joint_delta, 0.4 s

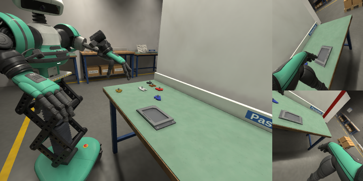R joints 3 145 -37 130 50 0 81, 370 -412 201, 0 0 -100, 100 0 0, 96, tips 15 -12 123, 21 106 124, 4 106 125, -13 107 122, -28 104 102. L joints 72 8 -67 96 33 -100 70, 491 -81 234, 0 0 -100, -100 0 0, 96, tips 15 12 123, 21 -106 124, 4 -106 125, -13 -107 122, -28 -104 102. Torso joints 317. Base. Camera 670 -716 424, -11 92 -38, 99 14 3

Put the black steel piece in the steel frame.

R504501497503499499499500 L500501500504500498501500 B573454524
